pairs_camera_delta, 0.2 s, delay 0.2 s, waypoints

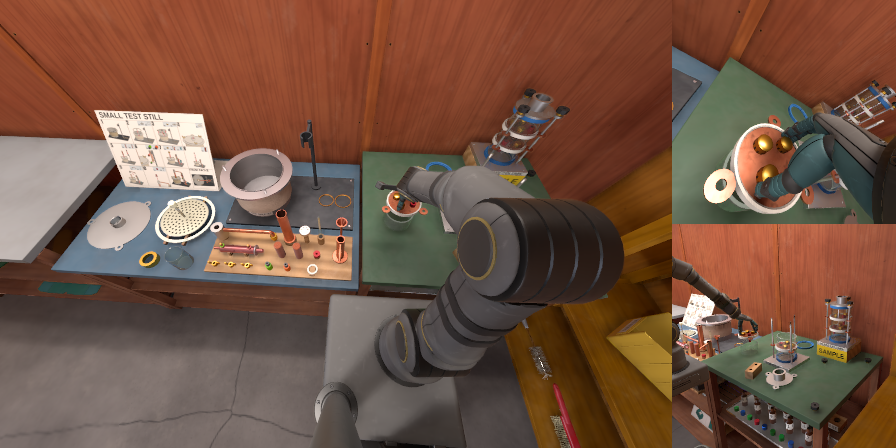R 215 -78 703, -2 49 87, 53 -73 43, 68, tips 13 1 105, 18 81 107, 4 81 105. Base. Camera 667, 0 -54 -84

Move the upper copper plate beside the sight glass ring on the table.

position x=+0 y=+8 z=+13 rotation rx=-0.6 ry=-0.3 rz=-0.2 grip=-14 thumb thumb_x=+0 thumb_y=+16 thumb_z=+0 index index_x=-1 index_y=-7 index_z=+1 middle middle_x=+1 middle_y=-9 middle_z=+0 | base forward=+0 left=+1 turn_left=+0.0
